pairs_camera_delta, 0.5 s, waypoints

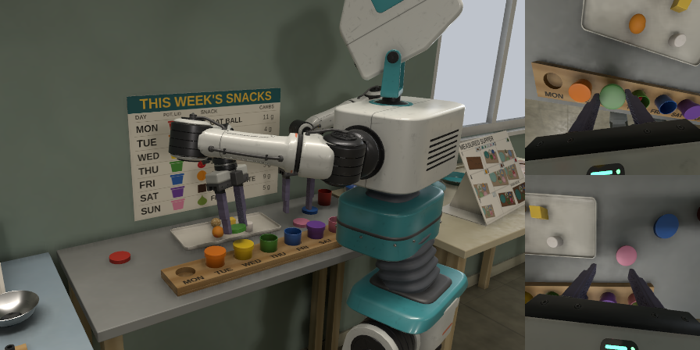R 116 107 1530, -2 96 27, 91 -10 41, 75. L -77 144 1306, 14 97 17, 59 -22 78, 58. Base. Camera 633, 2 -95 -30

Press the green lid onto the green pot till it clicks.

R: position x=+19 y=+10 z=+43 rotation rx=+1.4 ry=-7.8 rz=-2.2 | L: position x=+76 y=-3 z=+38 rotation rx=-1.7 ry=+5.8 rz=-0.6 grip=-10 | base forward=+0 left=+0 turn_left=+0.0
